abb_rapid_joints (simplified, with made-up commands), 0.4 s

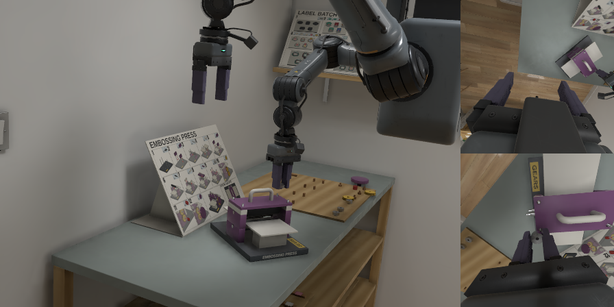R joints 95 19 -114 111 -68 -4 -150, 386 -69 1012, 0 0 -100, 49 87 0, 24. L joints -23 139 34 114 -69 39 146, 432 315 1300, 0 0 -100, 0 -100 0, 94. Torso joints 632. Base. Camera -181 1391 1459, 44 -87 -23, -88 -47 8
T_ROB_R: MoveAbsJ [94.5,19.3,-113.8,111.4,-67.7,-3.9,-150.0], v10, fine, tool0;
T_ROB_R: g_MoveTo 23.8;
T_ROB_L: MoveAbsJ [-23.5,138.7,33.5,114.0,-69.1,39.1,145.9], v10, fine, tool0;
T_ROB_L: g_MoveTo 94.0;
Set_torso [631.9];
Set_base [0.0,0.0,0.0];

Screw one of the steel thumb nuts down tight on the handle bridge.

T_ROB_R: MoveAbsJ [93.9,17.5,-114.3,109.0,-67.0,-3.7,-154.0], v30, fine, tool0;
T_ROB_R: g_MoveTo 0.1;
T_ROB_L: MoveAbsJ [-23.5,138.7,33.5,113.9,-69.1,39.1,145.9], v10, fine, tool0;
Set_base [0.2,-0.1,0.0];
